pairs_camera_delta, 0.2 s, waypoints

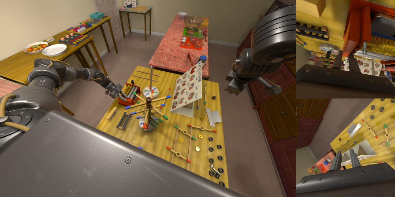R 392 -46 455, 42 28 86, -60 80 3, 26. L -185 0 814, 67 60 44, 33 -77 55, 20. Base. Head 22 54. Camera 760, 0 -59 -81

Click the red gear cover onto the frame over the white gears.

R: position x=+0 y=+0 z=+0 rotation rx=+0.1 ry=+0.0 rz=+0.0 | L: position x=-1 y=+0 z=+0 grip=+15 | base forward=+0 left=+0 turn_left=+0.0 | head pan=-0.1 tilt=+0.0
